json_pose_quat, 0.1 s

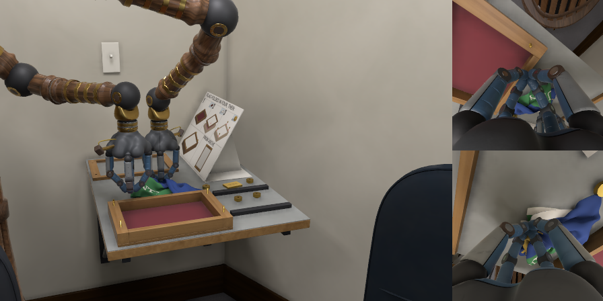R 501 -345 34, 0 0 -100, -91 -42 0, 0, tips 0 -6 179, 12 1 178, 1 8 180, -11 1 180. L 278 -345 80, 0 0 -100, -42 91 0, 9, tips 0 15 177, 11 1 177, 0 -13 176, -10 1 177. Base. Camera -886 -980 587, 92 26 -29, 28 -96 1
{"right": {"position": [0.501, -0.345, 0.034], "rotation": [0.001, 0.842, -0.539, 0.002], "gripper": 0.000, "thumb": [0.000, -0.006, 0.179], "index": [0.012, 0.001, 0.178], "middle": [0.001, 0.008, 0.180], "ring": [-0.011, 0.001, 0.180]}, "left": {"position": [0.278, -0.345, 0.080], "rotation": [0.001, 0.216, -0.976, 0.001], "gripper": 0.009, "thumb": [0.000, 0.015, 0.177], "index": [0.011, 0.001, 0.177], "middle": [0.000, -0.013, 0.176], "ring": [-0.010, 0.001, 0.177]}, "base": [0.000, 0.000, 0.000]}

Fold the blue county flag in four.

{"right": {"position": [0.501, -0.344, 0.051], "thumb": [0.000, 0.016, 0.163], "index": [-0.018, 0.000, 0.156], "middle": [0.000, -0.026, 0.153], "ring": [0.024, 0.000, 0.154]}, "left": {"position": [0.278, -0.345, 0.081], "gripper": 0.008, "thumb": [0.000, 0.014, 0.177], "ring": [-0.012, 0.001, 0.177]}}
